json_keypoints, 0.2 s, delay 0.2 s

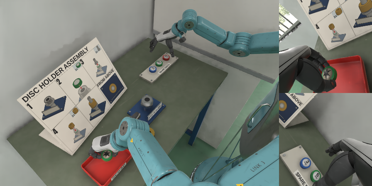R 643 -105 981, 0 0 -100, 98 22 0, 96, tips 15 -12 123, 21 106 124, 4 106 125. L 513 462 930, 0 -1 -100, -83 -56 1, 35, tips 15 -22 124, 21 -72 125, 3 -72 125. Camera 232 637 1607, 40 -53 -75, -80 -60 0
{"right": {"points": [643.2, -105.4, 1101.3, 586.6, -118.1, 981.3, 699.7, -92.5, 981.3], "thumb": [15.0, -12.0, 123.1], "index": [21.2, 105.6, 124.2], "middle": [4.0, 106.3, 125.3]}, "left": {"points": [513.4, 462.6, 1049.7, 490.1, 446.7, 929.9, 535.7, 477.3, 929.5], "thumb": [14.9, -22.2, 124.2], "index": [21.4, -72.0, 125.4], "middle": [3.4, -72.3, 125.0]}}

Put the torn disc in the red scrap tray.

{"right": {"points": [642.8, -105.6, 1101.6, 586.3, -118.2, 981.6, 699.4, -92.6, 981.6]}, "left": {"points": [512.7, 462.6, 1041.9, 495.7, 451.1, 921.9, 529.3, 473.6, 921.8], "thumb": [16.6, -41.6, 119.7], "index": [21.1, -59.7, 123.1], "middle": [3.8, -68.0, 123.7]}}
